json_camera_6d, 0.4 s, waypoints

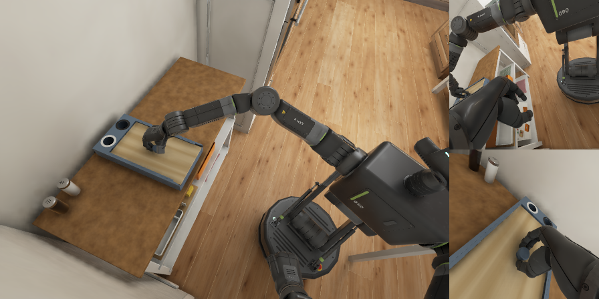R -284 -3 880, -9 52 85, -96 -27 6, 25, tips 14 27 124, 23 67 125, 6 66 125, -10 43 56, -22 42 51. L 164 352 615, -8 53 85, -15 83 -53, 13, tips 15 -27 124, 15 -67 126, 7 -44 75, -10 -40 66, -22 -39 59. Base. Camera 834, 9 -52 -85
{"right": {"position": [-0.284, -0.003, 0.880], "rotation": [-0.260, 0.809, -0.527, -0.961, -0.270, 0.060], "gripper": 0.025, "thumb": [0.014, 0.027, 0.124], "index": [0.023, 0.067, 0.125], "middle": [0.006, 0.066, 0.125], "ring": [-0.010, 0.043, 0.056], "little": [-0.022, 0.042, 0.051]}, "left": {"position": [0.164, 0.352, 0.615], "rotation": [0.986, 0.167, -0.009, -0.146, 0.834, -0.532], "gripper": 0.013, "thumb": [0.015, -0.027, 0.124], "index": [0.015, -0.067, 0.126], "middle": [0.007, -0.044, 0.075], "ring": [-0.010, -0.040, 0.066], "little": [-0.022, -0.039, 0.059]}, "base": [0.000, 0.000, 0.000]}

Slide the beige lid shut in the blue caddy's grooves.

{"right": {"position": [-0.284, -0.003, 0.880], "rotation": [-0.260, 0.809, -0.527, -0.961, -0.270, 0.060], "gripper": 0.060, "thumb": [0.015, 0.008, 0.124], "index": [0.023, 0.083, 0.125], "middle": [0.006, 0.082, 0.125], "ring": [-0.010, 0.041, 0.063], "little": [-0.021, 0.039, 0.058]}, "left": {"position": [0.164, 0.352, 0.615], "rotation": [0.986, 0.165, -0.010, -0.145, 0.834, -0.532], "gripper": 0.013, "thumb": [0.015, -0.027, 0.124], "index": [0.015, -0.066, 0.125], "middle": [0.007, -0.044, 0.075], "ring": [-0.010, -0.041, 0.065], "little": [-0.021, -0.039, 0.059]}, "base": [0.000, 0.000, 0.000]}
